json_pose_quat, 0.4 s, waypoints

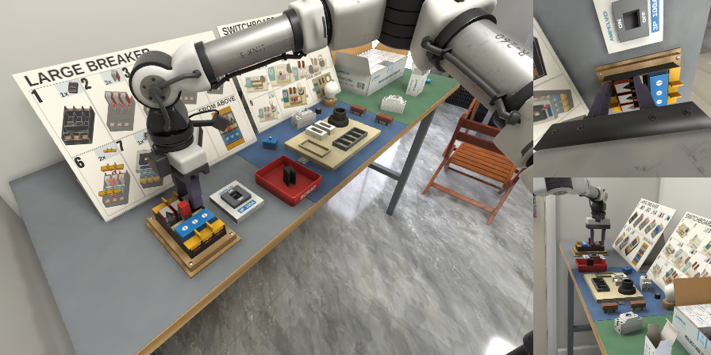R 768 -22 60, 0 1 -100, -97 25 0, 40. Base. Camera 440 226 423, 40 -65 -65, -86 -51 -2
{"arm": {"position": [0.768, -0.022, 0.060], "rotation": [0.002, -0.613, 0.790, 0.003], "gripper": 0.040}, "base": [0.000, 0.000, 0.000]}

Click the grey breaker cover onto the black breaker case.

{"arm": {"position": [0.768, -0.022, 0.069], "rotation": [0.002, -0.614, 0.789, 0.002], "gripper": 0.062}}
